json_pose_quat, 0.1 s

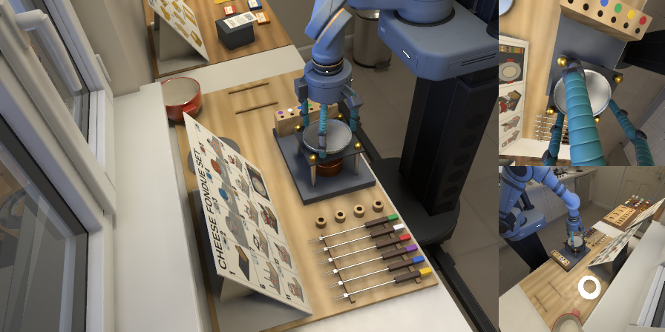R 418 228 941, 0 0 -100, -49 -87 0, 116. Base. Camera 694 929 1662, -7 -68 -73, -96 24 -13
{"arm": {"position": [0.418, 0.228, 0.941], "rotation": [0.000, -0.967, 0.256, -0.001], "gripper": 0.116}, "base": [0.000, 0.000, 0.000]}

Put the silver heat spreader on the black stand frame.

{"arm": {"position": [0.418, 0.227, 0.938], "rotation": [0.001, -0.967, 0.256, -0.001], "gripper": 0.107}}
